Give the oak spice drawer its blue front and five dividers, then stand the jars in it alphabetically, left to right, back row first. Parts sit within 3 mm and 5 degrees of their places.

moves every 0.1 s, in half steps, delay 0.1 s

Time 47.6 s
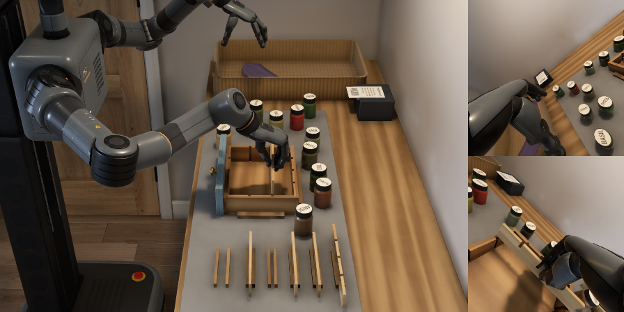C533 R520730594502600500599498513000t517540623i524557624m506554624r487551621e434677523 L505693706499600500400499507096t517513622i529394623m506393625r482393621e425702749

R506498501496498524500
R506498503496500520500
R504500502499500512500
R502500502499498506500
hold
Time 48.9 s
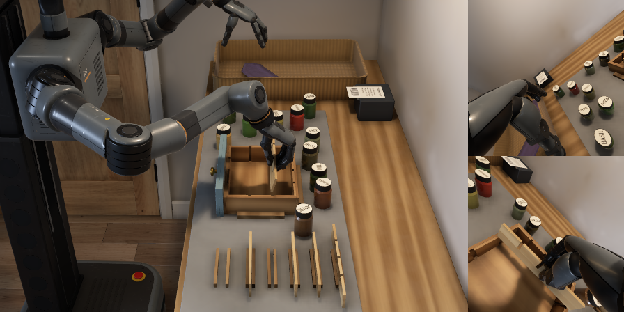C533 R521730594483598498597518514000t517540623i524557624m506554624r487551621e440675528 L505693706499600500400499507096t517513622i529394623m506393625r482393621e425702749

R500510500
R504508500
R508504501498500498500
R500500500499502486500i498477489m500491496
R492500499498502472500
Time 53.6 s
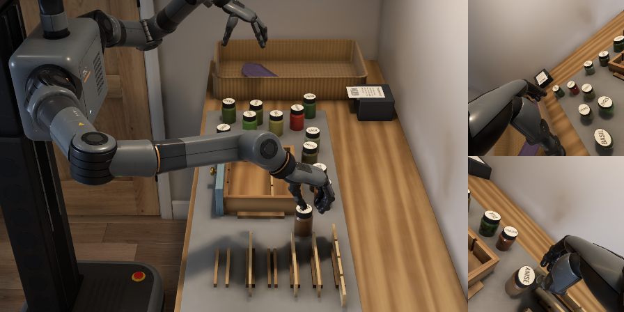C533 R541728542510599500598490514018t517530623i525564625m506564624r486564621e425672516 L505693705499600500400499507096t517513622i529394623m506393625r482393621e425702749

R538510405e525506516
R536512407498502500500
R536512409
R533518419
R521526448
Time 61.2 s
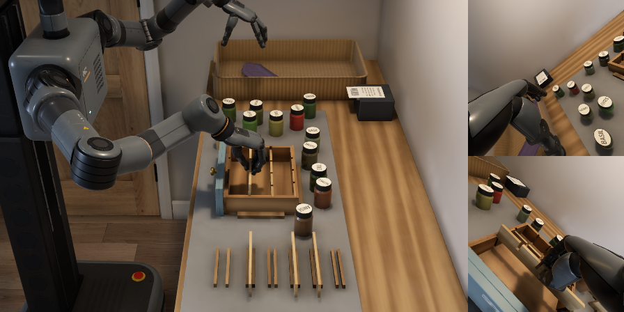C533 R506733594509600501599491514000t517539623i524556625m506553623r487550621e425676516 L505693705499600500400499507096t517513622i529394623m506393625r482393621e425702749

hold
hold
hold
hold
R500510500
R498522500502500498500
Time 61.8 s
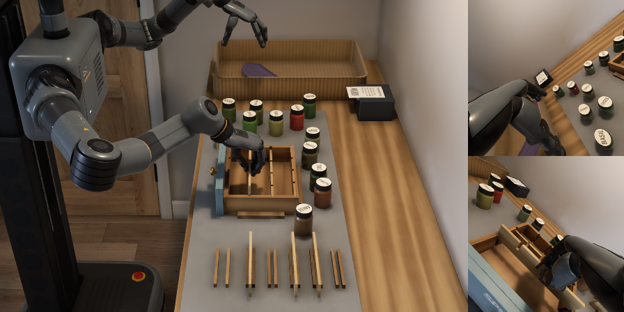C533 R506734595509600501599491514000t517539623i524556625m506553623r487550621e425676516 L505693705499600500400499507096t517513622i529394623m506393625r482393621e425702749

R498530500e498510500
R500534500
R500532500
R500528500
R500518500
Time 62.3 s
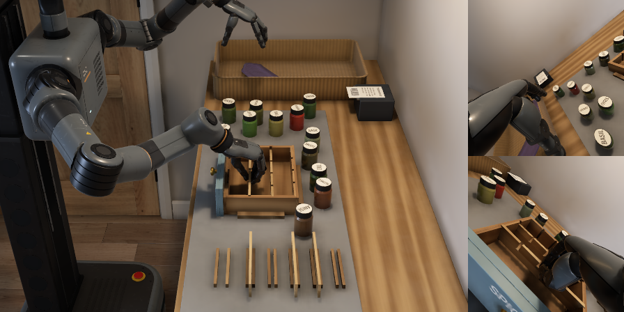C533 R506742595510599502598490514000t517539623i524556625m506553623r487550621e425680517 L505693706499600500400499507096t517513622i529394623m506393625r482393621e425702749

R500510500
hold
hold
hold
Rt502518493i499488495m500495497r500497498
R500502500t500501500i500499500m500499500r500499500
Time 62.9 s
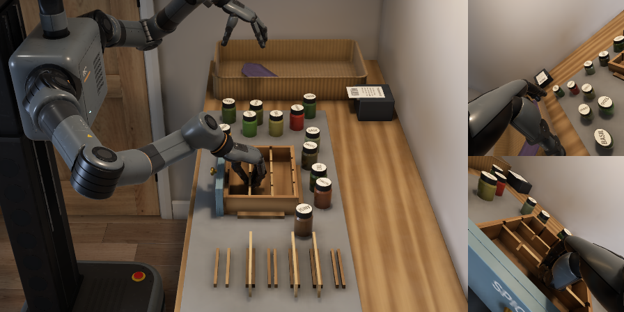C533 R506744595510599502598489514000t517539623i524556625m506553623r487550621e425681517 L505693706499600500400499507096t517513622i529394623m506393625r482393621e425702749

Rt500499500i500501500m500501500r500501500
R500500500t500499500i500502500m500502500r500502500
R498496500t500499500i500502500m500502500r500503500
R498488500t500498500i500502500m500503500r500503500
R500476500t500493499i501506499m500507500r499511500
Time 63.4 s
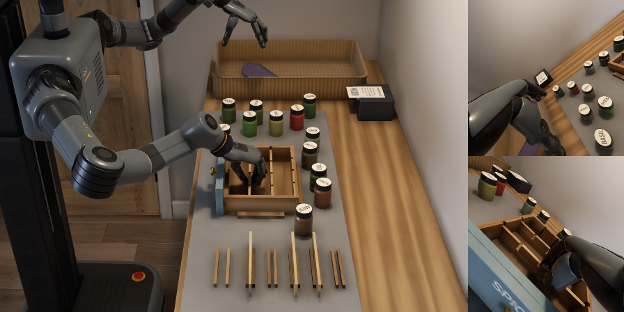C533 R505744595510599502598490514006t517536623i525559625m506556624r487553621e425681517 L505693705499600500400499507096t517513622i529394623m506393625r482393621e425702749

R500462500t500494500m500507500r499511500
R500440500i500503500m500505501
R500424496
R499432468
R497450438m500501500e450444474
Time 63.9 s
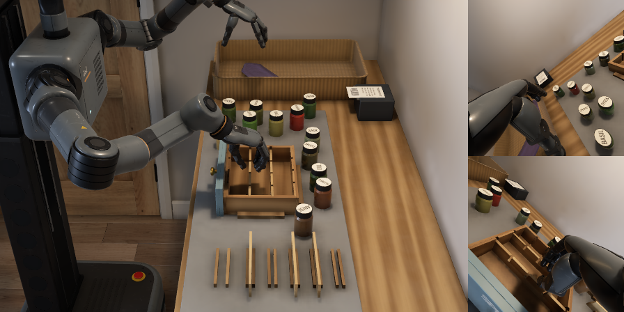C533 R506729594510599502598489514018t517529623i525564625m506563625r486564621e424675516 L505693706499600500400499507096t517513622i529394623m506393625r482393621e425702749

R497468415e438444475
R496478407
R496484409
R497488419
R499496442
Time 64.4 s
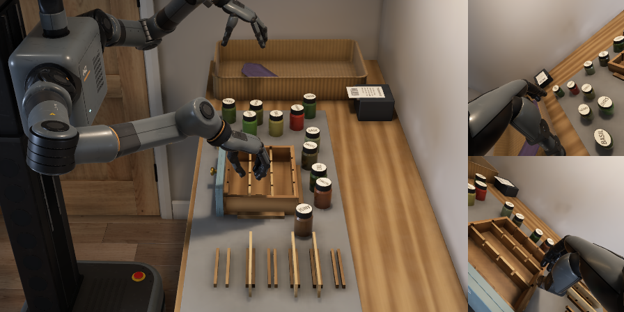C533 R504722570510599503598490514019t517529623i525564625m506564625r486564621e407661509 L505693705499600500400499507096t517513622i529394623m506393625r482393621e425701749

R501506466
R501508486
R500504496498500500500
hold
hold
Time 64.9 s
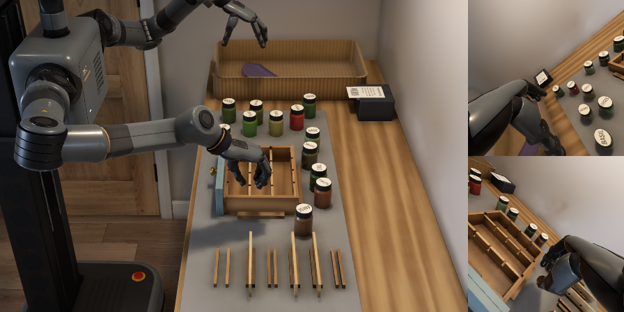C533 R504722564510599502598490514019t517529623i525564625m506564625r486564621e402658509 L505693705499600500400499507096t517513622i529394623m506393625r482393621e425701749

hold
Rt499496501i501506501m500502500r500499500
Rt499483503i502520503m500513503r501489493
Rt500469501i503533501m500528503r502476474
Rt501466498i503533497m500531501r501479459
Rt501475496i502521496m500528497r500489461
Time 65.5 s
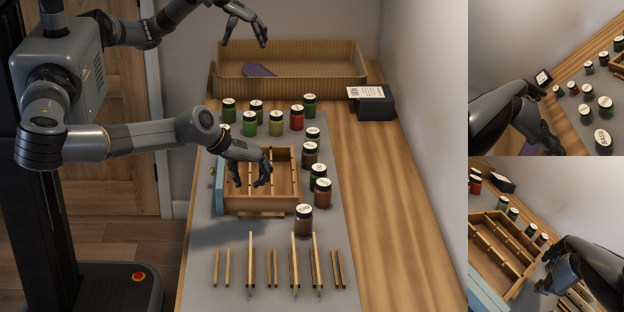C533 R504722564510599502598490514053t516512626i527585628m506579628r487550610e402658509 L505693706499600500400499507096t517513622i529394623m506393625r482393621e425701749

Rm500517497r500498477
hold
Rr500501495
R500500498t500502501i500498501m500498500r500502496
R499504484t500507502i499493501m500492500
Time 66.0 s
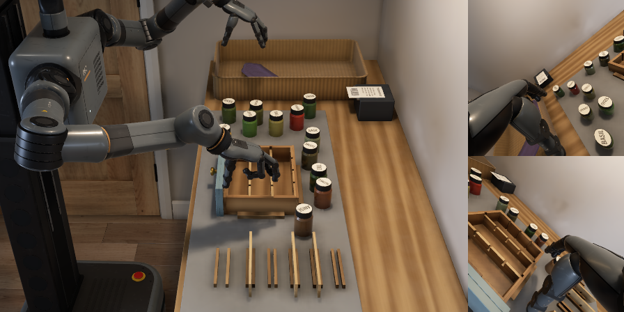C533 R504722564510599502598490514096t517488622i529604624m506607625r487539570e402658509 L505693706499600500400499507096t517513622i529394623m506393625r482393621e425701749

R499508466500500502500t500511502i499489501m500489500
R499514444500502502500t500511501i499490500m500489500
R499518424498504502500t500511500i499491499m500488500
R498522411498504504500t499509499i499491499m500488500
R498522407498504504500t499510500i499490500m500488500
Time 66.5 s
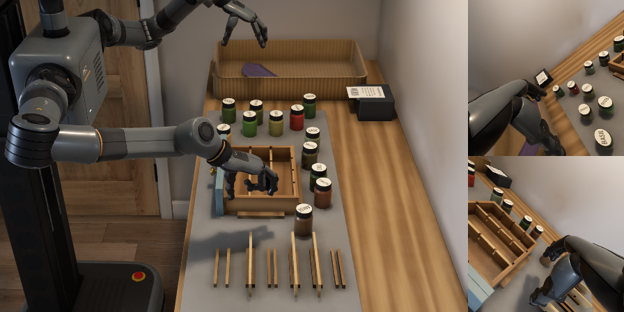C533 R504725552509600501599491513073t517502624i527589625m506592625r487541567e398656508 L505693706499600500400499507096t517513622i529394623m506393625r482393621e425701749

R498524405498504502500t500511500i499488500m500488500
R498522405498504502500t500511500i499488500m500488500
R498520409498504502500t500509500i499488500m500488500
R497520419498504502500t500509500i499489500m500488500
R499522446t500510500i499494500m500494500
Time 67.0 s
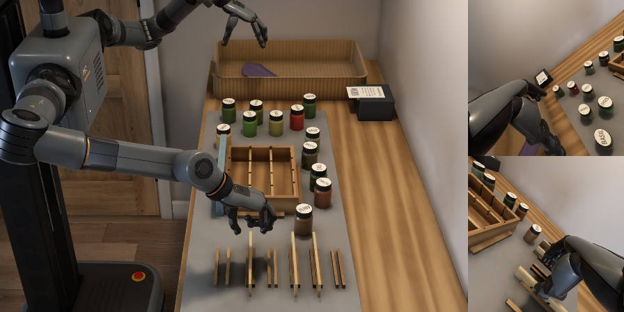C533 R503731526506600499599494510038t517517624i526572625m506572625r487541567e393654508 L505693705499600500400499507096t517513622i529394623m506393625r482393621e425701749

R501520470t500504500m500499500
R501512488t501509498i499493499m500494498r500500499
Rt500502500i500499500m500498500r500499500
Rt500504499i500498499m500498499
R498500500500500502500t501514496i500494498m500494498r500500498
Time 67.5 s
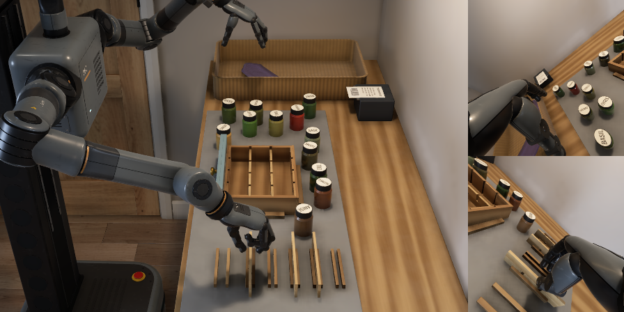C533 R503735518506600499599494509018t517529623i525562624m506563624r487540566e394655508 L505693705499600500400499507096t517513622i529394623m506393625r482393621e425701749

Rt500501500i500501500m500499500r500501500
Rt500505499i500498500m500497500r500500499
Rt499494502i500505501m500504501r500500501
hold
Rm500503501
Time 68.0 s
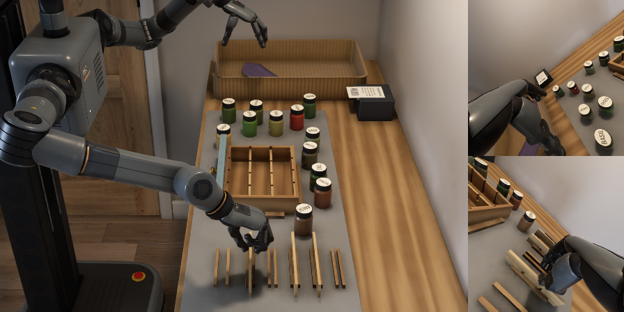C533 R503736518505600499599495509010t517534622i525561624m506561624r487540566e394655508 L505693705499600500400499507096t517513622i529394623m506393625r482393621e425701749

hold
R500502500
R500510500
R498520500
R498532500
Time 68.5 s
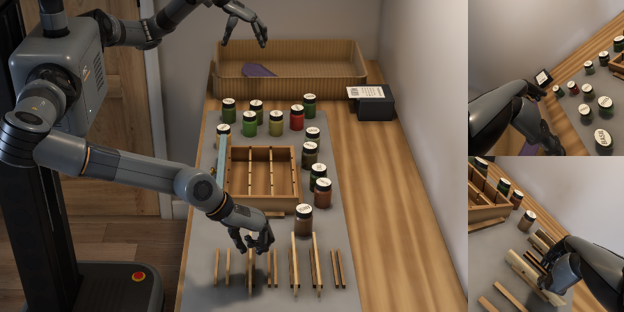C533 R503737518505600499599495509018t517530623i525564624m506564625r487540566e394655508 L505693706499600500400499507096t517513622i529394623m506393625r482393621e425701749

R498538500
R500534500
R500524500
R500512502
hold
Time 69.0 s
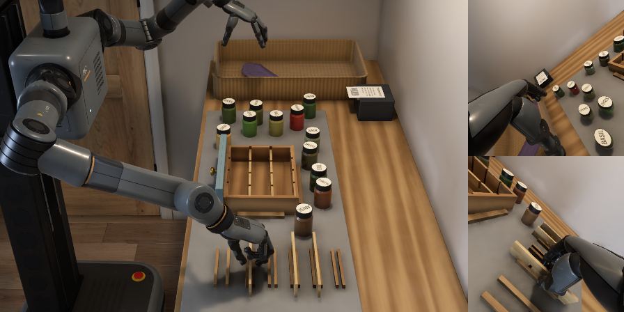C533 R502745518505600499599495509018t517530623i525564624m506564625r487540566e396659508 L505693705499600500400499507096t517513622i529394623m506393625r482393621e425701749

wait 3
Rt500502500i500498500m500497500
Rt500505500i500496500m500495500
Ri500496500m500495500
Rt500504500i500496500m500495500
Rt500504500i500495500m500495500
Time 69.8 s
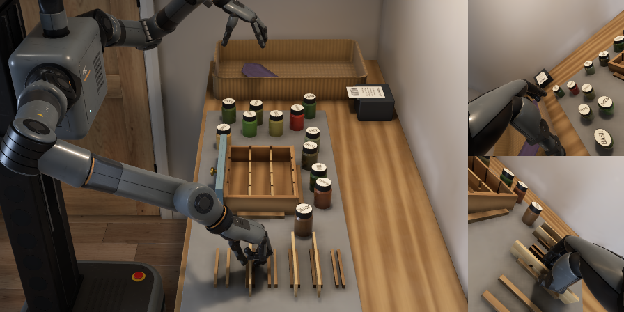C533 R502745518505600498599495509010t517534623i525561624m506559625r487540566e396659508 L505693706499600500400499507096t517513622i529394623m506393625r482393621e425701749

Rt500504500i500495500m500494500
Rt500504500i500495500m500495500
Rt502513495i500494497m500494496r500500499
Rt504527487i499488494m500489492r500500497
Rt506537479i499482491m500484489
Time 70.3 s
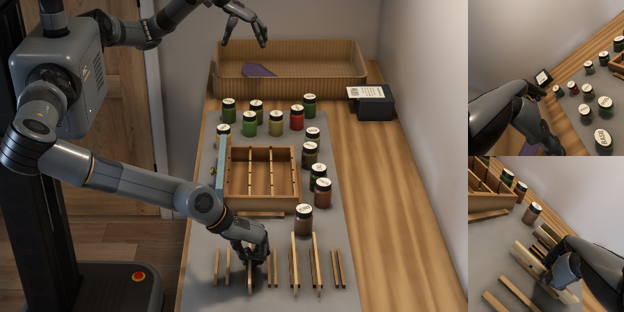C533 R502745518505600498599495509002t517537624i524556625m506554625r487540566e396659508 L505693706499600500400499507096t517513622i529394623m506393625r482393621e425701749

R500496500t505535481r500500497
R500480500m500482490r500500497
R500458504r500500497
R501432516500494502500r500500497
R503416532498486502500
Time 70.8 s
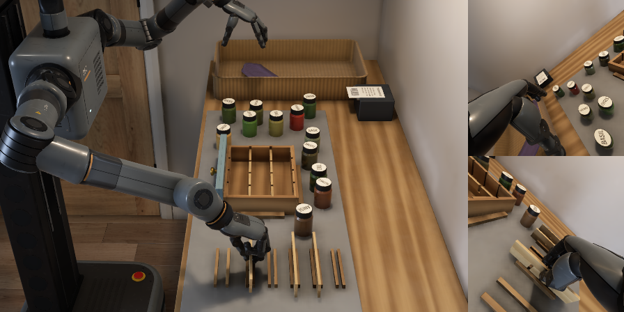C533 R502741518505600499599495509000t517539622i524557624m506554624r487540561e395657508 L505693705499600500400499507096t517513622i529394623m506393625r482393621e425701749

R507428555496474504500r500501497
R508452573495466506500
R509472579495464506500
R511484579495464506500i498481491r500501499
R509490581495464506500e542510506
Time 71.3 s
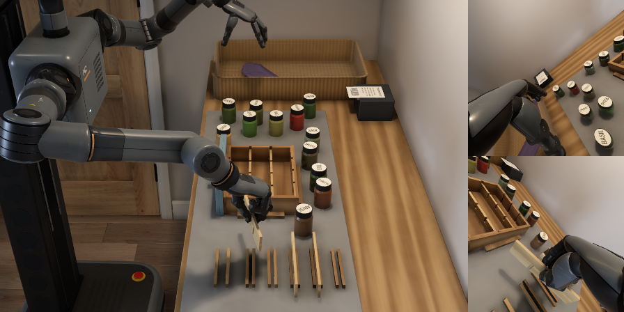C533 R504725534502600496594499533000t517539622i524557624m506554624r487541557e396654509 L505693706499600500400499507096t517513622i529394623m506393625r482393621e425701749

R509492581495464506500
R509490581495464506500
R509492579495464508500
R509490579495462506500
R509490579497464506500
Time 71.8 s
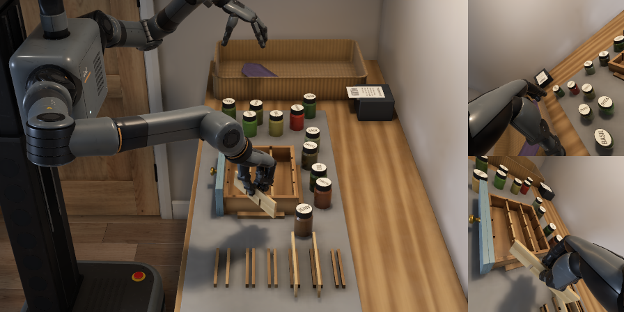C533 R507723556498600491577507563000t517539622i524556624m506554624r487542557e409658511 L505693706499600500400499507096t517513622i529394623m506393625r482393621e425702749

R509490579497464506500
R507492581495464506500
R507492581496464504500e564508532
R509492579496464504500
R509490579495464506500
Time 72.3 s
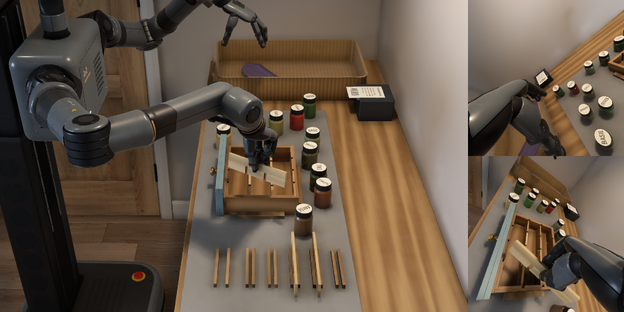C533 R509720578497599487550513586000t517539622i524556624m506554624r487542557e425662517 L505693706499600501400499507096t517513622i529394623m506393625r482393621e425702749

R507490581495464506500
R507492581495464506500
R507494579495464506500
R507496577496464504500e555504561
R508504573496466504500e549504562
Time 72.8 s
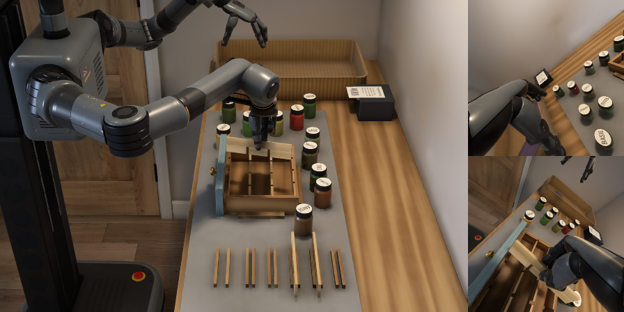C533 R512718600497598481516519597000t517539622i524556624m506554624r487542557e443665531 L505693706499600501400499507096t517513622i529394623m506393625r482393621e425702749

R507524563498472504500e545514560
R506544549498478502500e534520549
R502550526498488502500
R501540510500496500500
R500522502
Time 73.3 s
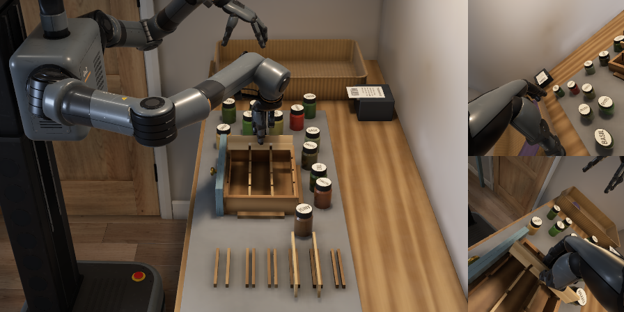C533 R514726615498597477492523597000t516539622i524556624m506554624r487542557e453669545 L505693706499600500400499507096t517513622i529394623m506393625r482393621e425702749

hold
hold
hold
hold
hold
hold
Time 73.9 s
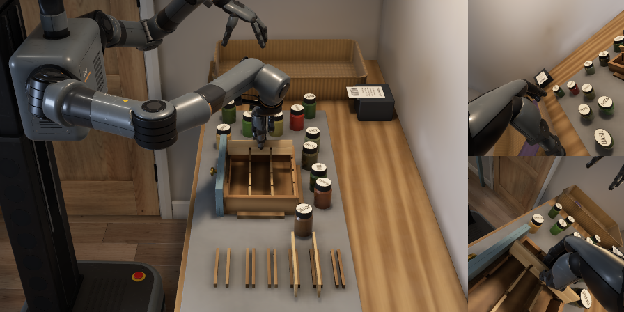C533 R514729615499597478492522597000t516539622i524556624m506554624r487542557e453670545 L505693706499600500400499507096t517513622i529394623m506393625r482393621e425702749

R500502498504500500500
R502504496506500501500
R503504494506502501500
R500502496506502499500
R500504500
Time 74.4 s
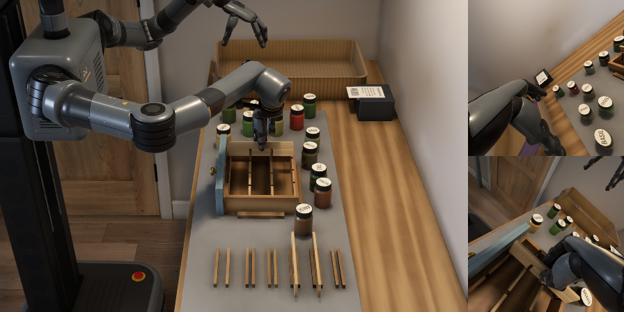C533 R514730614498598482493518598000t516539622i524556624m506554624r487542557e453671544 L505693706499600500400499507096t517513622i529394623m506393625r482393621e425702749

R500508500502500500500
R500510500
R500510500
R500508504
R499504508502500500500
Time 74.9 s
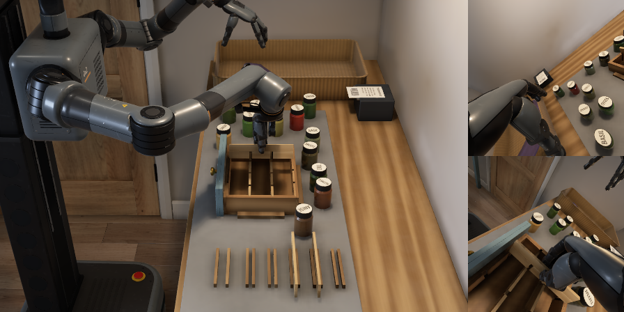C533 R514732614498599483493517598000t517540622i524556624m506554624r487542557e452673543 L505693706499600500400499507096t517513622i529394623m506393625r482393621e425702749

R500500502514500499500
R501498492528500498500
R499502486534500499500
R499504484532500499500
R501508488520500500500
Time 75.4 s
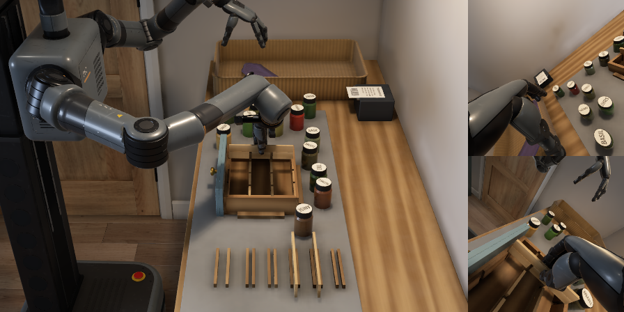C533 R514733614499600503493497600000t516540622i524557624m506554625r487542557e449677538 L505693705499600500400499507096t517513622i529394623m506393625r482393621e425702749

R500508496t506533483m500482489
R500506498
hold
hold
hold
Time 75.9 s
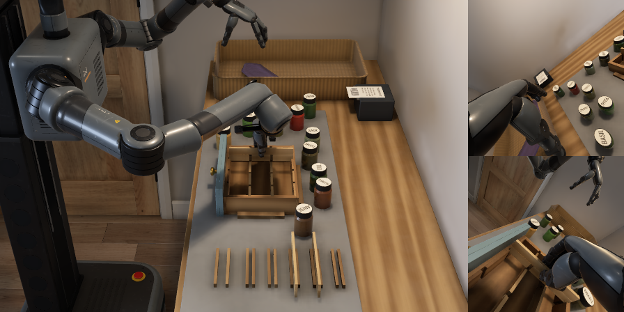C533 R514734613500600509492491599000t517540622i524557624m506554625r487542557e447680536 L505693706499600500400499507096t517513622i529394623m506393625r482393621e425702749

hold
hold
hold
R500500498
hold
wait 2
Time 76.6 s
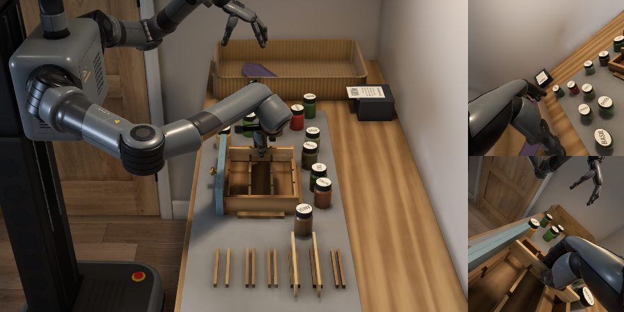C533 R514734613499600509492491599000t517540623i524557624m506554625r487542557e447680536 L505693706499600500400499507096t517513622i529394623m506393625r482393621e425702749

R500504498504500498500
R498510498506500499500e495502494
R498512498
R500510500
R500512500
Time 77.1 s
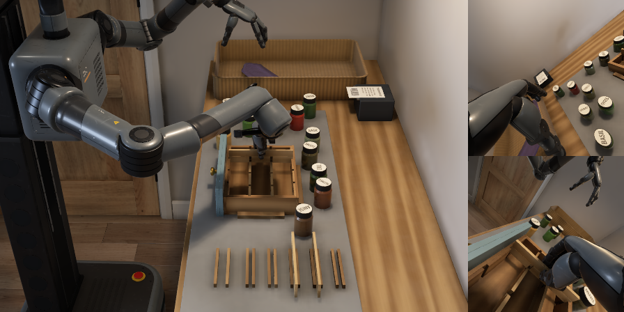C533 R514735613500599512492488599000t517540623i524557624m506554624r487542557e446681535 L505693705499600500400499507096t517513622i529394623m506393625r482393621e425702749

R500512500
R498510500
R498510500
R500510500
R500510500
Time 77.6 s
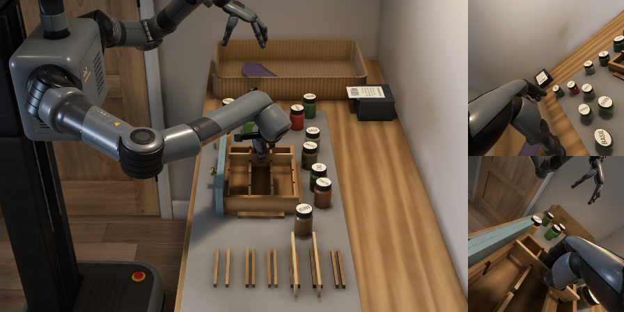C533 R514739613500599512492488599000t517540623i524557624m506554624r487542557e446682536 L505693706499600500400499507096t517513622i529394623m506393625r482393621e425702749

R500512500
R500512500
R500510500
R500510500
R500510500
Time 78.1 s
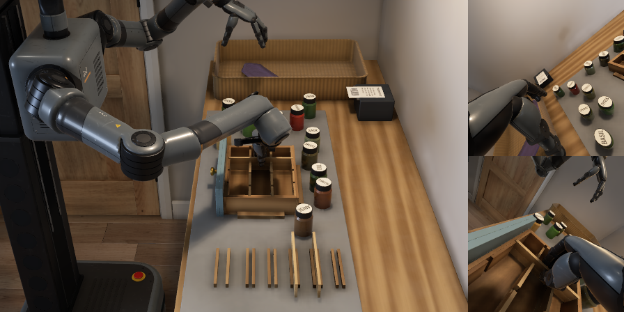C533 R514742613500599512492488599000t517540623i524557624m506554624r487542557e446684536 L505693706499600500400499507096t517513622i529394623m506393625r482393621e425702749

R500510498
R500512498
hold
R500504500
hold
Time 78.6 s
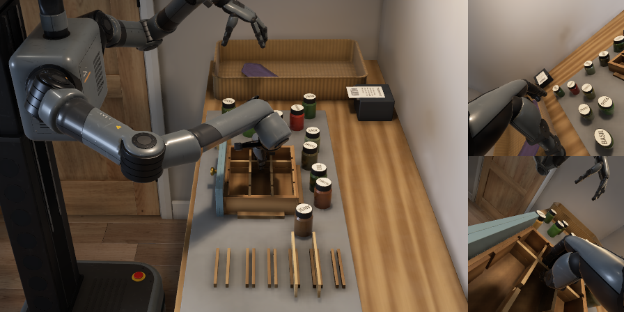C533 R514744613500599512492488599000t517540623i524557624m506554624r487542557e446685537 L505693706499600500400499507096t517513622i529394623m506393625r482393621e425702749

hold
R500502500t502517493i499490496m500490495
R500500500t500499500i500499500m500499500
Ri500501500m500501500
R500500498t500499500i500502500m500502500
R500494498t500499500i500502500
R500486500t500498500i500502500m500502500
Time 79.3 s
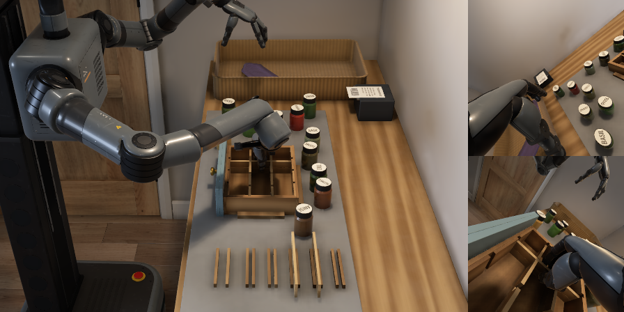C533 R514744612500599512492488599005t517537623i525559625m506557625r487542557e446685537 L505693706499600500400499507096t517513622i529394623m506393625r482393621e425702749

R500472500t500493500i501507500m500508499r500499504
R498458500i501506500r500498506
R498434498500502500500i500502500m500505500r500498506e497464488
R499416492500504500500m500501500r500499505
R505428468500516500500r500500504
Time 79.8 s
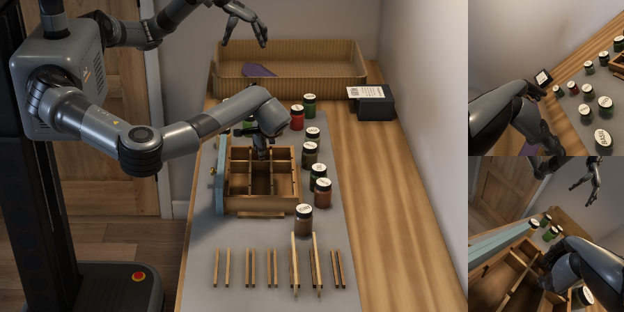C533 R514732612501599512494488599018t517530623i525565625m506565624r487540563e446681535 L505693706499600500400499507096t517513622i529394623m506393625r482393621e425702749

R509456443500528500500t500499501
R511484425500534500500
R511502421500534500500e457484458
R511508423500536502500e457482462
R511508425500536502500e455486464
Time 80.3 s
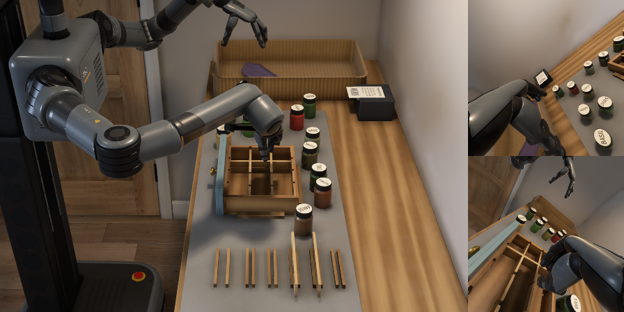C533 R517724594504599511521489597019t517529624i525564625m506564624r487540566e437674524 L505693705499600500400499507096t517513622i529394623m506393625r482393621e425702749

R511508425500536500500e457486468
R513510423500536500500e460484474
R513510423500536500500
R513510423500536500500
R511510423500536500500
